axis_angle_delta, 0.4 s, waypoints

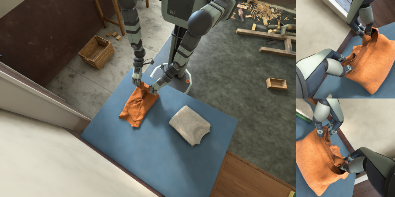R 522 -52 930, 34 11 -94, 88 32 35, 0, tips 13 33 105, 18 43 106, 2 41 106, -11 38 102. L 519 61 929, 33 -12 -94, -88 33 -35, 0, tips 14 -33 103, 18 -46 106, 7 -45 105, -11 -39 103. Base. Camera 841 258 1748, -30 -23 -93, -51 86 -5

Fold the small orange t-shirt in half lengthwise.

right position: 0.5 0.0 -0.3; rotation: -0.19 0.98 0.09 0.3; thumb: 0.6 4.0 -2.6; index: -0.4 -2.5 -1.4; middle: 0.2 -1.3 -0.8; ring: 0.0 0.0 0.0
left position: 0.5 0.0 -0.3; rotation: 0.09 1.00 0.00 0.3; thumb: 0.4 -3.4 -2.1; index: -0.2 2.3 -1.2; middle: -0.3 1.1 -0.5; ring: 0.0 0.0 0.0
base: 7.4 0.0 0.0
